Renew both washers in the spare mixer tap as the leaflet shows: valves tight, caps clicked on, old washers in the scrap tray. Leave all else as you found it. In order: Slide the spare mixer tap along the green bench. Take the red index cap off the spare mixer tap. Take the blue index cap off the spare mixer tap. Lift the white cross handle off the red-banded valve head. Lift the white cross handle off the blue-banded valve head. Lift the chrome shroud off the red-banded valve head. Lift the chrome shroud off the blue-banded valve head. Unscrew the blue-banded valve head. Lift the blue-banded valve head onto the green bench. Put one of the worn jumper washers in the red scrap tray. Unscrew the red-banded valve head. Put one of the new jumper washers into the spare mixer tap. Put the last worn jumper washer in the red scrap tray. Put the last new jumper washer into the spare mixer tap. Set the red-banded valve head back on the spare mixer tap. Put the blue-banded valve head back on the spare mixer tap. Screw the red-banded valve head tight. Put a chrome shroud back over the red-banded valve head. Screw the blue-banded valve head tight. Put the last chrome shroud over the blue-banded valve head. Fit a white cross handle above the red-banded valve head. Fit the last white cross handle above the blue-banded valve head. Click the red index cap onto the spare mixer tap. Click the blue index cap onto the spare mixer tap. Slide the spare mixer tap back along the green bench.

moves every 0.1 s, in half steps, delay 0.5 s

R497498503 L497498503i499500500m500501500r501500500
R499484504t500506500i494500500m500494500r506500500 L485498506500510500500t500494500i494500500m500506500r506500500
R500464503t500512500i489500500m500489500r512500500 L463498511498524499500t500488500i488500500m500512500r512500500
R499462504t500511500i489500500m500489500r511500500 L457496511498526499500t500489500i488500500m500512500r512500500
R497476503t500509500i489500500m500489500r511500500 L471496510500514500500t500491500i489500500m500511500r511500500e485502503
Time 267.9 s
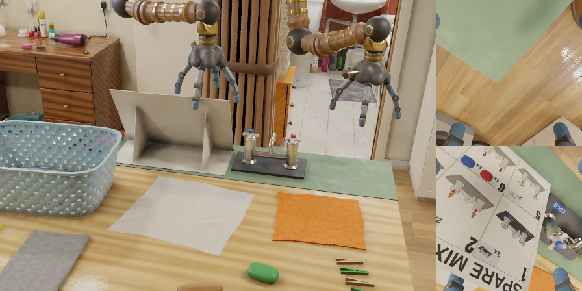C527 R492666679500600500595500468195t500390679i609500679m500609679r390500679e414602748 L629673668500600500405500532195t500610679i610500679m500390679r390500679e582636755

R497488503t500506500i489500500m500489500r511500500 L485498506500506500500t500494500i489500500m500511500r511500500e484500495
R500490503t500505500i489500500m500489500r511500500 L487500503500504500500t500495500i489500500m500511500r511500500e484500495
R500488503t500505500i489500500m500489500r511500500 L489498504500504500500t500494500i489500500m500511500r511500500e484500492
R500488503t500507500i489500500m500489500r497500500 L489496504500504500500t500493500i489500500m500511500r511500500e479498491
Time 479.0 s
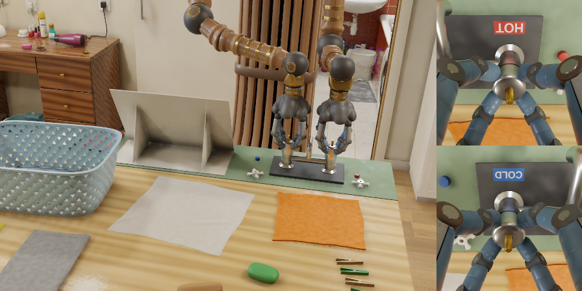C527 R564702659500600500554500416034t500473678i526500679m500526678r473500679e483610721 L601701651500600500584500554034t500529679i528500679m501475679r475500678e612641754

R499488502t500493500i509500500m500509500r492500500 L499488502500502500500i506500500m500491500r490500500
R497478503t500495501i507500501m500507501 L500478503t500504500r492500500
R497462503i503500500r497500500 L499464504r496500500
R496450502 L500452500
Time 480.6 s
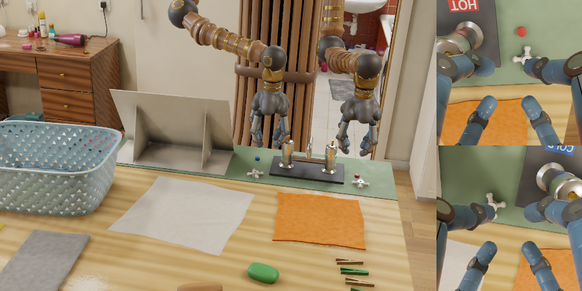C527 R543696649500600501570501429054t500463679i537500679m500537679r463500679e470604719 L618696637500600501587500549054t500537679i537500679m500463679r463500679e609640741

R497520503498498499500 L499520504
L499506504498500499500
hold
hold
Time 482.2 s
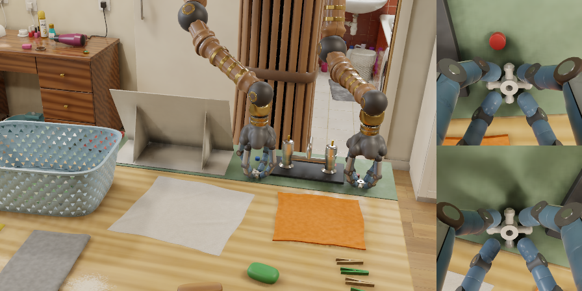C527 R536723645500600500579500439035t500473679i529500679m500528679r470500679e478608720 L624723632500600500587500549033t500526679i526500679m500473679r472500679e609638735

Rt500506500i494500500m500494500r505500500 Lt500500499i498500499m500502499r505500500
R499498504t500500499i494500499m500499499r505500500 Lt500495497i493500496m501508496r505500497
R499498504i499500499r505500500 L500496503t500488494i483500490m501517490r514500492
R497492503r503500500 L500492503t500482490i475500485m500525485r522500486
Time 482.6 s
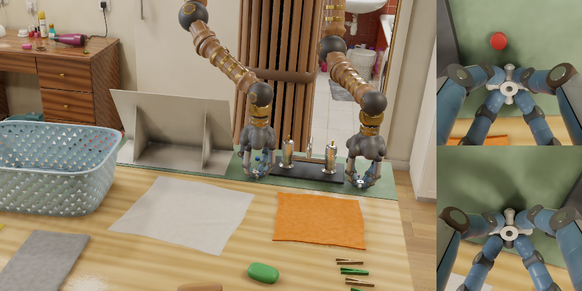C527 R536723645499600500580501440023t500479679i523500679m500522679r475500679e479608720 L624723632500600500587500550020t500519680i520500680m500479680r478500679e609638735

R499482502t500511496i488500494m501486494r509500495 L499482502r521500487
R499466502t500517493i478500489m500477489r518500489 L497466503t500484491
R501450506500504500500i478500488m500478488r518500488e475488495 L496450505i477500486
R512434510500510500500t500515491i478499487m501476486r519500488e474486494 L488436511500498500500t500484491i476500485m501526484r522500487
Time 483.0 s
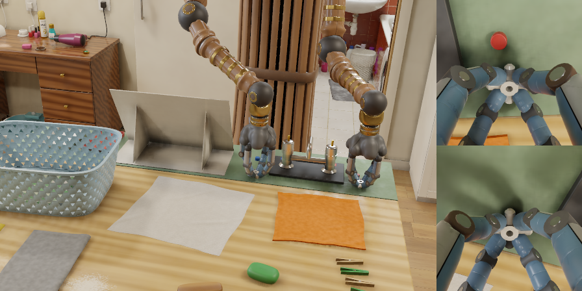C527 R536723645500600500580500440019t500481680i519500680m499520680r480500679e478608720 L624723632500600500587500550018t500518679i518500680m500481680r480500679e609638735

R526422516500516500500t500517490i476499485m501474484r521500486e479488494 L478424521t500482489i474500483m501528482r524500485
R542416524501520498500t500518489i473499483m501472482r523500485e489490494 L466418532500498500500
R554416529501522498500t500519489i472499482m501470481r524500484 L454416540500498500500
R563422534502522501500m501471482r524500485 L448420545502498501500
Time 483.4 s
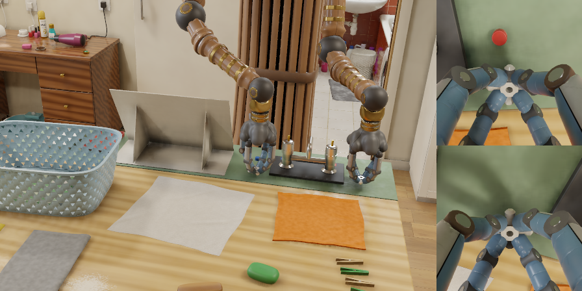C527 R536718645500600500580500440016t500483679i518501680m499519680r482500679e476607720 L624718632500600500587500550016t500517679i517500679m499481679r481500678e609639735

R570428537502522501500i472500482 L442428548502498501500
R572440535500520500500 L442440548503496500500
R565458535500518500500e531496487 L446456547
R550486528501516498500 L457484537
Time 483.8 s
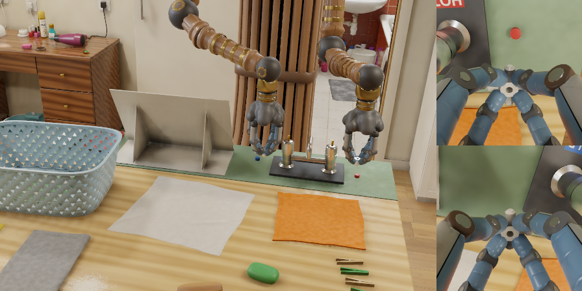C527 R543701649500600500572499430015t500483679i518500679m499518680r483500678e470605720 L618701637500600499586500552015t500517678i517500679m500482679r481500678e610640741

R533508519501512498500 L470508527502500501500
R517510511 L483510514
R505502504t500514493i479500488m502478488r517500490
R499498502
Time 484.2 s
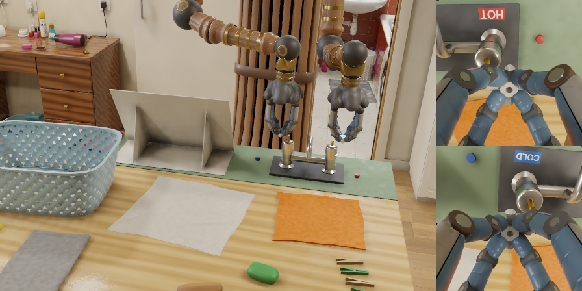C527 R558686656500600499560500420015t500483679i518501679m499518680r483500678e474605719 L606687647501600499585500553015t500517678i517500679m500482679r481500678e610641748

hold
Rr517500490
R497506503 L499506504
R497514503 L499514507
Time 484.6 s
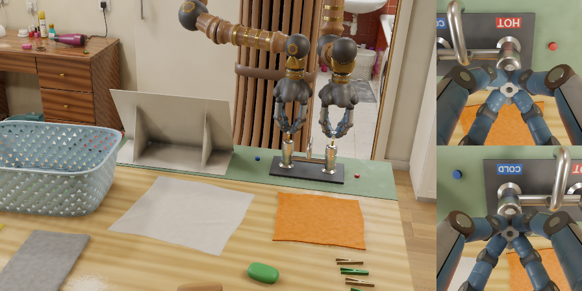C527 R564687659500600500554500416015t500483679i518501679m499518680r483500678e479606718 L601687651500600500584500554015t500517678i517500679m500482679r481500678e611641753

R499512504 L499514507
R499506504 L500508503
R497506503 L499506502
R497510503 L499508502
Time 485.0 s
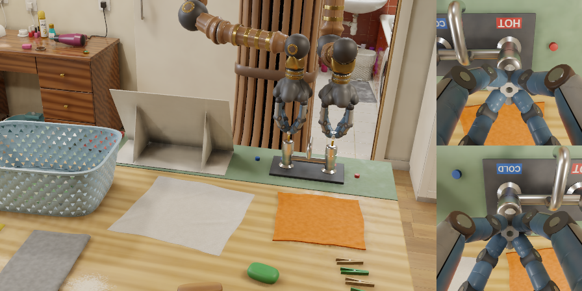C527 R564687659500600500554500416016t500483680i518501680m499519680r482500678e478606718 L601687651500600500584500554015t500517678i517500679m500482679r481500678e611641753

L499506502
hold
hold
R499504502 L499502504
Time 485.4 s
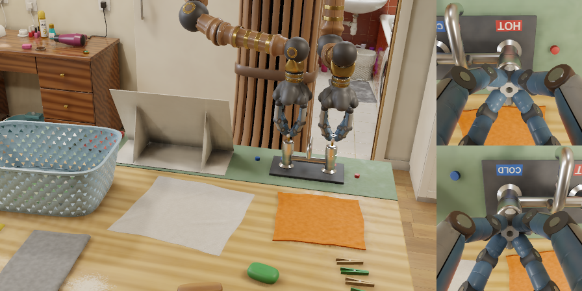C527 R564690660500600500554500416016t500483680i518501680m499519680r482500678e479607719 L601690652500600500584500553015t500517678i517500679m500482679r481500678e612641754

R499510502 L499510504
R500514503 L497516503
R499518504 L499518502
R497514503 L499512502
R499506502 L500504503
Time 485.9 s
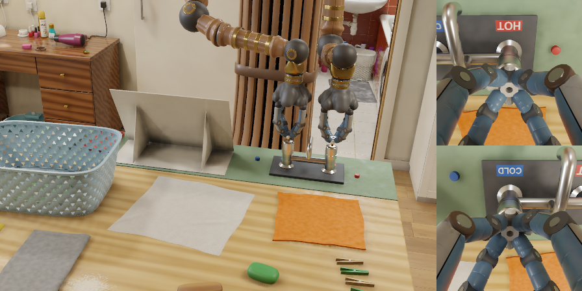C527 R564691660500600500554500416016t500483680i518501680m499519680r482500678e479607719 L601692652500600500584500553015t500517678i517500679m500482679r481500678e612641754

hold
Rt501515492i477500487m503476487
Rt501516491i475500485m503474485r520500488
Rt501514492i479500487m503478487r516501490
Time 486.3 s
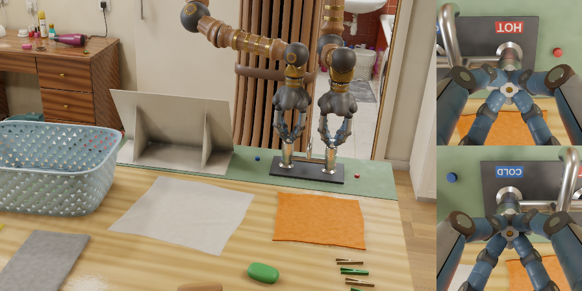C527 R564695660500600500554500416016t500483680i518501680m499519680r482500678e480608720 L601695652500600500585500553015t500517678i517500679m500482679r481500678e612641754

Rt500511494i483500490m502482490r513500492 L497500503t500487493i480499488m500522487r519500489
Rt500504498i494500497m501494497r505500498 L497498503500498500500t500495498i493500497m500508497r507500497
R497500503500498500500t500499500i501500500m500501500r500499500 Lt500501500i501500500m500499500r499500500
Rt500499500i501500500m500501500r499500500 L499500502500498500500i501500500m500499500r499500500
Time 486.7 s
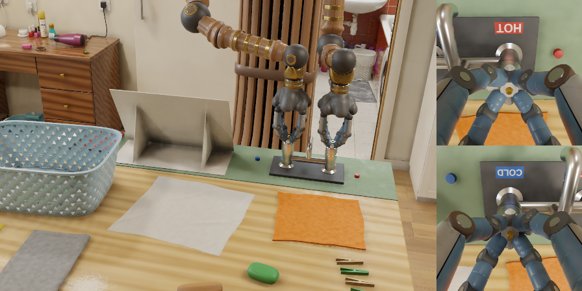C527 R564695660500600500554500416016t500483679i518501679m500519680r482500678e481608720 L601696652500600500584500553015t500517678i517500679m500482679r481500678e612641755

R499500502500498500500t500498500i502500500m500501500r498500500 L499500502500498500500t500502499i502500499m500498499r498500499
Rt500498500i502500500m500502500r498500500 L499500502500498500500t500502499i502500499m500498499r498500499
R499498504500498500500t500494499i505500499m500506499r494500499 L499498502500498500500t500506500i507500500m500494500r494500500
R499490504t500489499i509500499m500510498r489500500 L500488503t500510500i510500500m500490500r490500501
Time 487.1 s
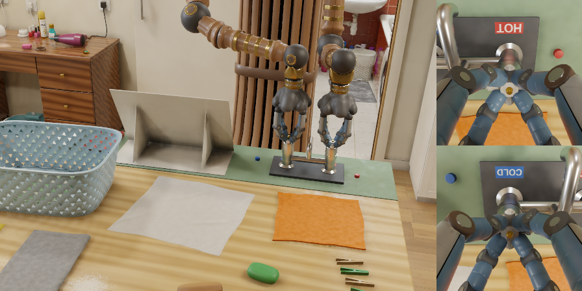C527 R564695660500600500554500416016t500483680i518500680m500519680r482500678e481608720 L601696652500600500584500554016t500517679i517500679m499481679r481500678e612641755

R497478503t500491499i507500499m500508499r492500500 L499478504t500508500i508500500m500492500r493500501
R496460505t500495500m500504500r496500501 L500462503t500504500m500496500r497500501
R490450510e479486491 L507452501
R464460525t500501500 L536462494
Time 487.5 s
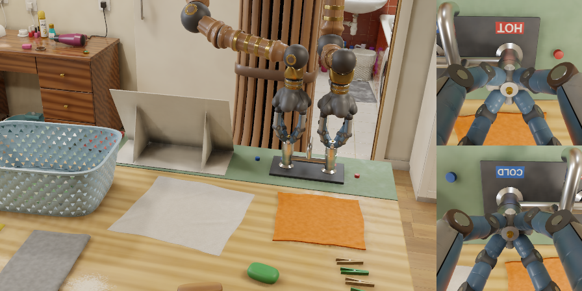C527 R564696659500600500555500417021t500480680i521500680m500521681r480500679e481608720 L601696652500600500583500555021t500520678i520500679m500479679r479500678e612641754

R435482542 L567484485
R421516552500502500500 L576516482500502500500
R424546552e443530560 L575546484
R438572545502502501500e461526551 L561568488
